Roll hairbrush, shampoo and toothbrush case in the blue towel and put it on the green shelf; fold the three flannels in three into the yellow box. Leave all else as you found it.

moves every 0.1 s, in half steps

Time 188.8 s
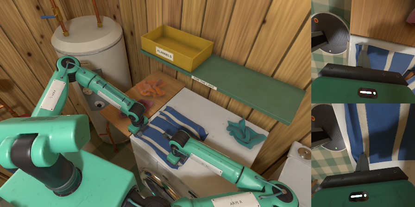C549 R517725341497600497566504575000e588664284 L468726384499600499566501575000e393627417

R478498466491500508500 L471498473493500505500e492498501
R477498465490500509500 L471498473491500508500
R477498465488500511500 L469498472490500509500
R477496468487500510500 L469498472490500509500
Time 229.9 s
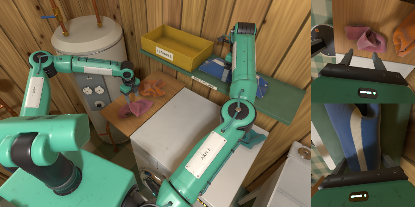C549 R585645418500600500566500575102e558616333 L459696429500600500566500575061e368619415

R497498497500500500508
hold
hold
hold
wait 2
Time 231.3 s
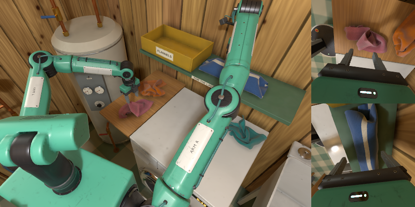C549 R581623415501600500566500575110e546607338 L458696429501600500566500575061e368619415

R477482452e555478434
R469488446e550476427
R459492440e548476420
R456496437e538474423
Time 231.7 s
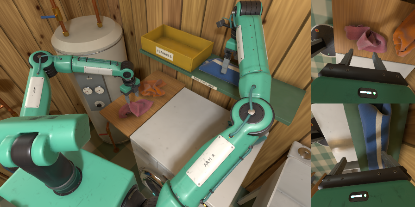C549 R574621403501600500566499575110e559601320 L459696429500600500566500575061e368619415

R457498436e529476431
R459498437e521476434
R460498438e517482439
R459498437e519492446
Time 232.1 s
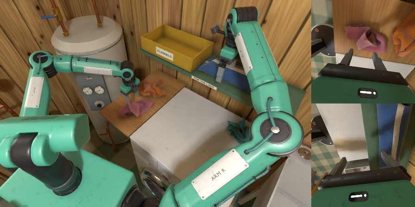C549 R566620390501600500566499575110e565595303 L459696429500600500566500575061e368619415

R464500444e519500456
R472498459e511500471
R482498475
R490498487
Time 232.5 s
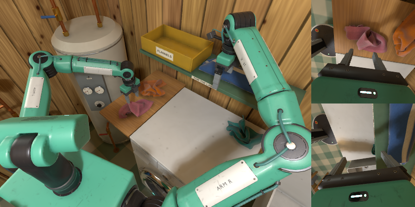C549 R561620382501600500566499575110e568595295 L459696429500600500566500575061e368619415

R495498496
hold
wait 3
R498498499
R500498500
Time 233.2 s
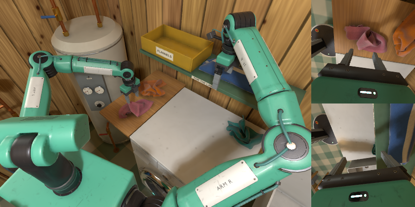C549 R561620382500600500566500575110e568595295 L459696429500600500566500575061e368619415

hold
hold
hold
L478500489
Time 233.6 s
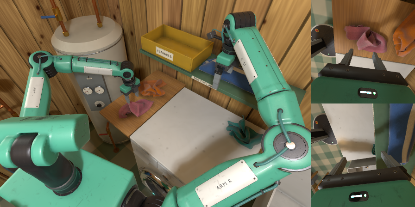C549 R561620382500600500566500575110e568595295 L459696429500600500566500575061e368619415

L456502481500500500493
L437506476
L426514473500500500494
L426524470e436506489
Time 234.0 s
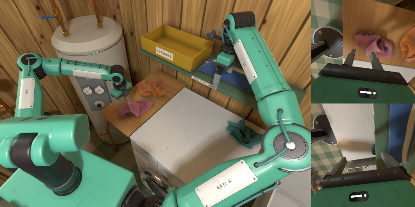C549 R561620382500600500566500575110e568595295 L445698423501600500566499575048e356620413

L432536469500500500496
L448554472
L463566479
R498498499 L477554486
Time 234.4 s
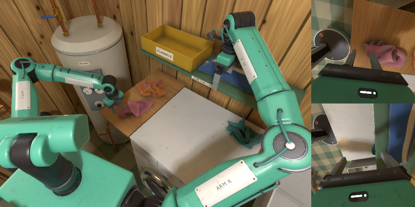C549 R561620382501600500566500575110e568595295 L434710418501600500566499575044e346625412

L486536491
L494518495
hold
hold
hold
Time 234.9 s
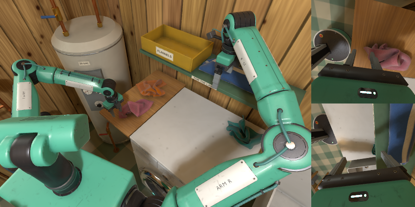C549 R561620382501600500566500575110e568595295 L433714417500600500566500575044e345627413

hold
L500504497
L500512497e510500503
L500520497
L498524496
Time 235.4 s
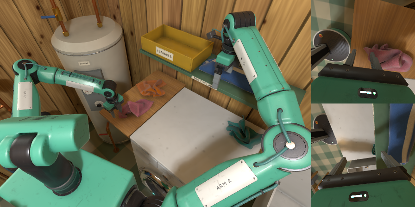C549 R561620382501600500566500575110e568595295 L433717417500600500566500575044e346628413

L498526496
L498526496499500502500
L498526496
L498524496
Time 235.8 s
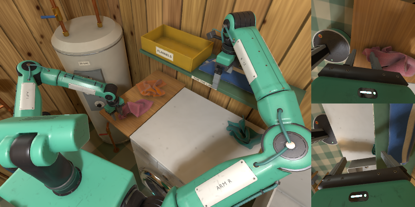C549 R561620382501600500566500575110e568595295 L433723417500600500566500575044e348631414

L498518496
L500514497
hold
hold
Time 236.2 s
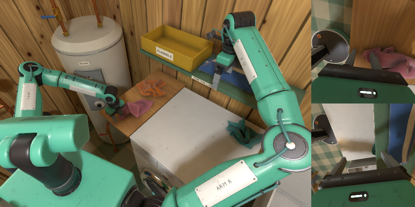C549 R560620382501600500566499575110e568595295 L433725417500600500566500575043e348632415

hold
hold
L500506497499500502492
L501504498
L502504501497500500487
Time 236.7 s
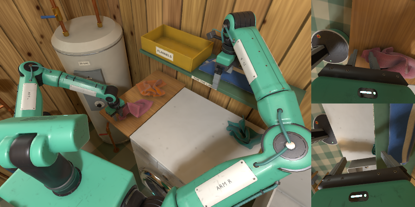C549 R561620382501600500566500575110e568595295 L434725417500600501566499575030e348632415

L502502501
L502502501499500502494
L503502503
L503502503500500500494
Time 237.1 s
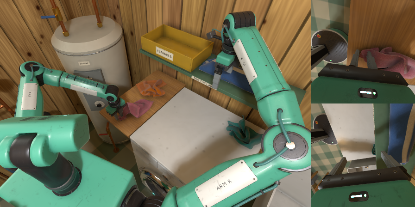C549 R561620382501600500566500575110e568595295 L435725418500600500566500575018e349632415

L505502504
L503502503500500500494
L502502504
L502502504499500502496
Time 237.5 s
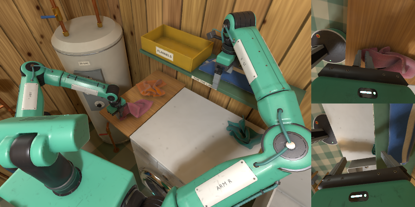C549 R561620382501600500566500575110e568595295 L435725419500600500566500575012e350632415

L503502503
L505502504500500500495
L505502504
L503502503
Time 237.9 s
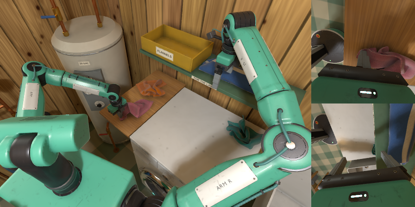C549 R561620382501600500566500575110e568595295 L436726420499600500566500575000e351633416

hold
hold
hold
L498494499
L498486499
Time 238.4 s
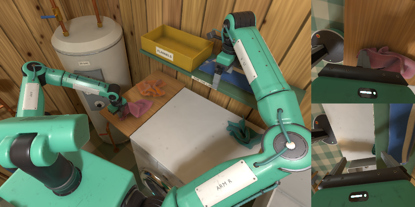C549 R561620382501600500566500575110e568595295 L436725420499600500566500575000e351633416

L498480496
L497474495501502498514
L494474492
L491476490500500500527
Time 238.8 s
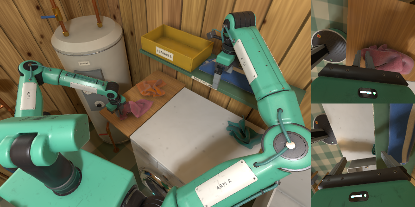C549 R561620382501600500566500575110e568595295 L436720419500600500567500575024e349631415

L486480486
L484486484498500499506
L487490487
L491494490500500500500
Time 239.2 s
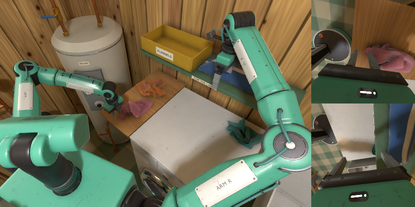C549 R561620382501600500566500575110e568595295 L433718416501600500567500575034e345630413

L495496493
hold
hold
L501504496504500498500
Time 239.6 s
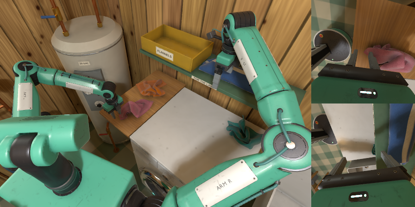C549 R561620382501600500566500575110e568595295 L433717416501600500566499575034e345630413

L502510494507500495500
L502514494509500492500e497504500
L503518497510500491500e500504500
L503520497509498492500
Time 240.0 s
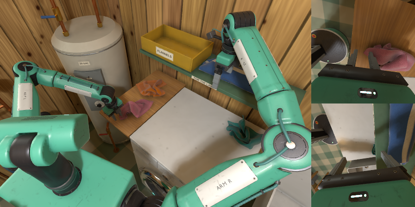C549 R561620382501600500566500575110e568595295 L433721415506600507566491574034e344630413

L503520497505498494500
L500520497503500497500
L500520497
L501516498
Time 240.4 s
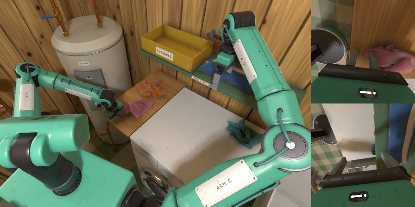C549 R561620382501600500566500575110e568595295 L434726415508599509566488574034e344633414

L500510500
hold
hold
hold
L500496497501500498500
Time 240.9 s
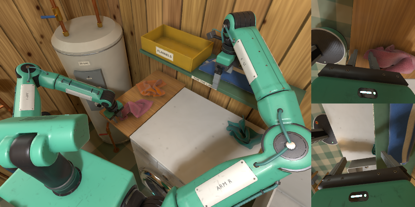C549 R561620382501600500566500575110e568595295 L434727415508599509566488574034e344633414

L500490497505500497500
L503484500508500494500
L507482501508500494500
L510488503
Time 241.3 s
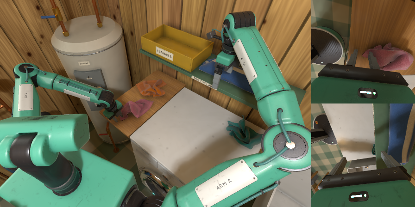C549 R561620382501600500566500575110e568595295 L435724415512598514565482574034e343633413

L513498506501500498500
L509510505
L503518503
L500516500
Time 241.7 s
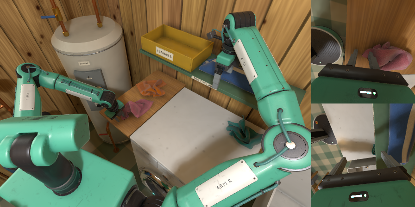C549 R561620382501600500566500575110e568595295 L437726416512598514565481574034e345634414

L498510499
hold
hold
hold
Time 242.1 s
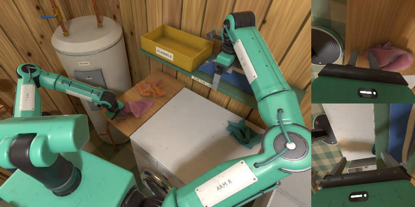C549 R561620382501600500566500575110e568595295 L437726416512598514565481574034e345634414

hold
L500508497501500498495
L498508496
L498508499501500498492
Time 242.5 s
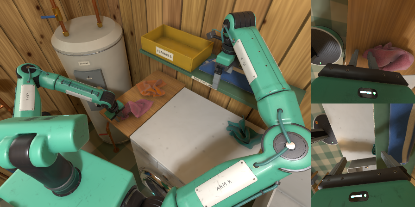C549 R560620382501600500566499575110e568595295 L436726416512598514565481574029e345634414

L498506499
L498506499500500500495
hold
L498506499501500498495
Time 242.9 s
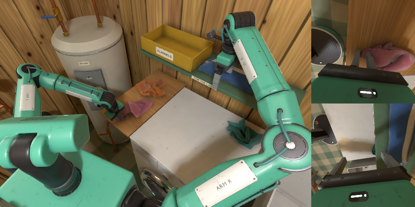C549 R561620382501600500566500575110e568595295 L436726416512598514565482574019e344634414

L497506497
L495506496500500500496
hold
L497506495500500500497
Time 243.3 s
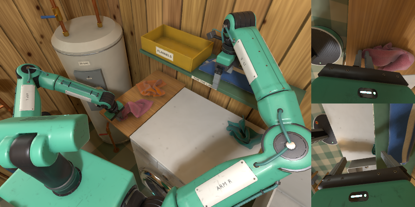C549 R561620382501600500566500575110e568595295 L436727416513598514565481574010e344635414

L497508495
L494508495499500502495
L494508495
L494508495
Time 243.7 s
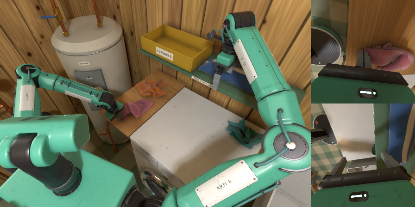C549 R561620382501600500566500575110e568595295 L436727415513598515565480574002e344635414

hold
L494510495
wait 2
R495502493500502500500 L497492497496500505500
R492508488500502500496 L500476500494500508500
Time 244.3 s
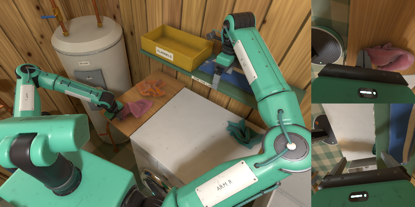C549 R560621382500600500567500575110e568595294 L436725415512598513565482574002e343634414

R490512481 L507454504492502509500
R488514477500500503496 L512440505492502509500
R488518474503500505500 L513436506494500508500
R488522474505500507496 L515436507495500506500e520468498
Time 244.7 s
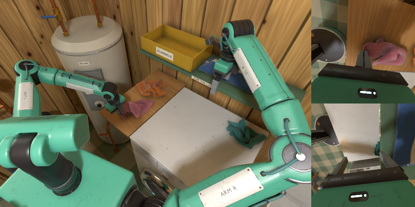C549 R558624378499600501567500575101e571597290 L438715417507599508566490574002e346629414

R488526474506500508500 L515436507496500505500e517464496
R486526476508500509496 L516436506496500505500
R486528476509500510500 L517438504
R486530476509500510496 L517438504496500502500
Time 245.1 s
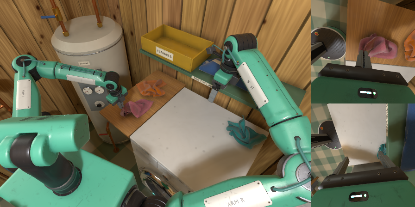C549 R555631372491599508567500575089e576603282 L443699419504600505566494574002e350622412

R486532476509500510500 L517438504496500502500
R486532476509500510496 L520438504497500503500e524472496
R486534476508500509500 L522438502497500503500e529470496
R486534476508500509496 L523438501497500503500e529474496
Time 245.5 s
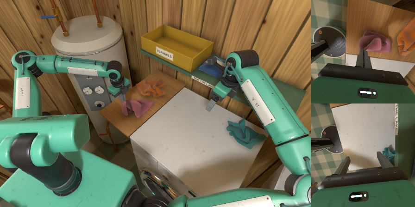C549 R553639367484598514567500574081e581610274 L448685420502600503567497575002e354616411

R487536479509500510500 L521440499496500505500e529476496
R485538480511500512496 L523440498e531478497
R485538480511500512500 L525438498496500502500e532476496
R484538482510500513496 L524440496496500502500
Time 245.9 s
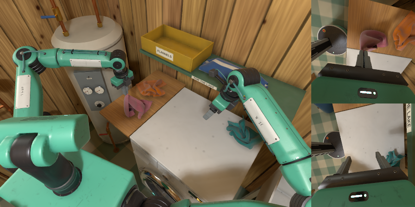C549 R550647363476594522567500574073e584618265 L453672420499600500567500575002e360610410

R486538483511500515500 L526442493
R484540484514498514496e508538462 L529444490
R483540486514498514500 L533446486
R483536486513500516495 L535448483
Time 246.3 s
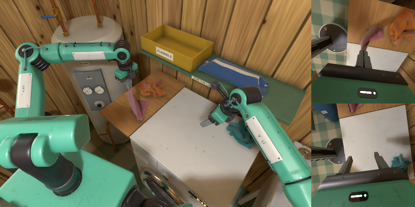C549 R547657360465589531566500575064e586627256 L461660418499600500567501575002e367605409

R483536489513500516500 L537452481e546474489
R485538490514500514495 L538452479
R486538491513500513500 L539454475
R485536493513500513500 L540458474
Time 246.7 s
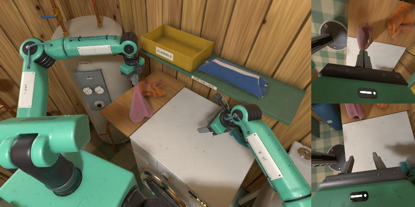C549 R544665358456581539567500575059e587636248 L470650413499600500567501575002e376600406

R484538494513500516500 L541462472
R484540494513500516495 L543464471e552480484
R485540496514500514500 L545468467e555480481
R486540498516500516500 L548472467500500500500e557484482
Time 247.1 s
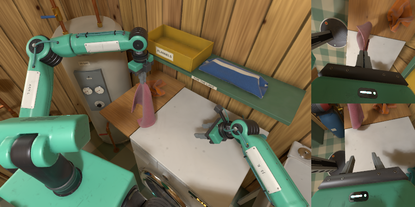C549 R542673357448572546567500575054e586644242 L479644408499600500567501575002e386595403

R481540505514500517500 L548478467e555490484
R478538511514500517500 L548480464e557492482
R477538512514500514500 L546484463e555494481
R476534514513500513496 L545486462e555494481
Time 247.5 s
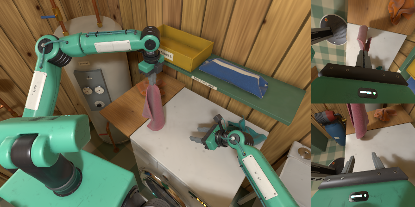C549 R538683360439558554567500575054e586648239 L492639399499600500567501575002e398593399

R480526512509500510500 L536490470e544496485
R486516507508500506500 L522494479
R490506502 L508498491
hold
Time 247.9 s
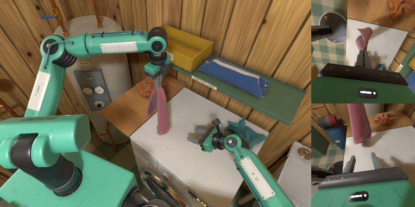C549 R535687361437553556567500575050e586648240 L497638396499600500567501575002e404592396

hold
R498498499
hold
hold
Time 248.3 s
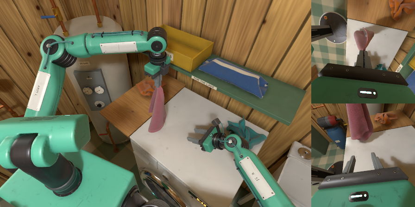C549 R535687361437553556567500575050e586648240 L497638396499600500567501575002e404592396

hold
hold
hold
L496496499
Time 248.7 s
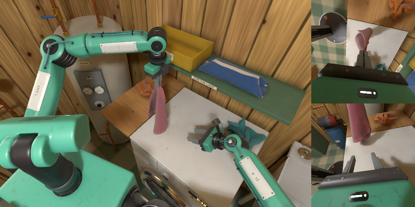C549 R535687361437553556567500575050e586648240 L497638396499600500567501575002e404592396

R494496501 L493496499
hold
hold
hold
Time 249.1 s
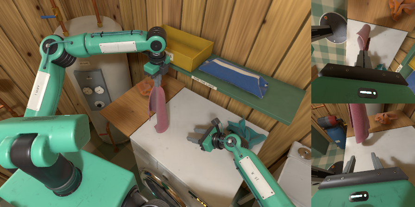C549 R535686362437553556567500575050e586648240 L496638396499600500567501575002e403592396

hold
hold
hold
hold
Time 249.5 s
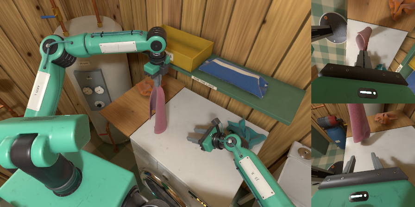C549 R535686362437553556567500575050e586648240 L496638396499600500567501575002e404592396

hold
hold
hold
hold
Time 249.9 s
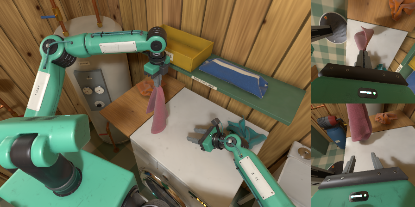C549 R535686362437553556567500575050e586648240 L496638396499600500567501575002e404592396

hold
hold
hold
hold
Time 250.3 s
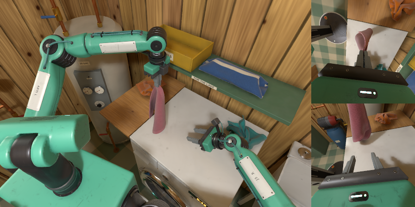C549 R535686362437553556567500575050e586648240 L496638396499600500567501575002e404592396

hold
hold
hold
hold
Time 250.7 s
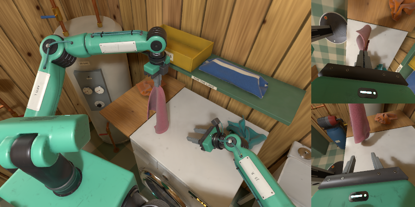C549 R535686362437553556567500575050e586648240 L496638396499600500567501575002e404592396

hold
hold
hold
hold
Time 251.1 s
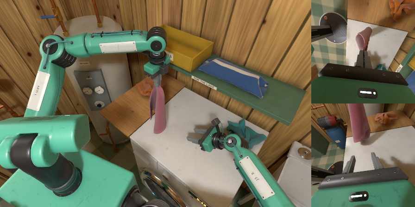C549 R535686362437553556567500575050e586648240 L496638396499600500567501575002e404592396

hold
hold
hold
hold
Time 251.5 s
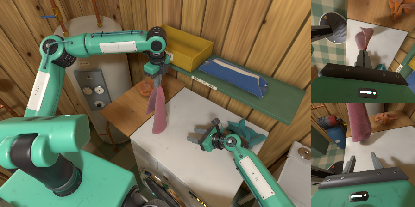C549 R535686362437553556567500575050e586648240 L496638396499600500567501575002e404592396

hold
hold
hold
hold
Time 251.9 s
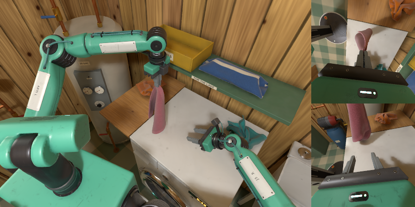C549 R535686362437553556567500575050e586648240 L496638396499600500567501575002e404592396

hold
hold
hold
hold
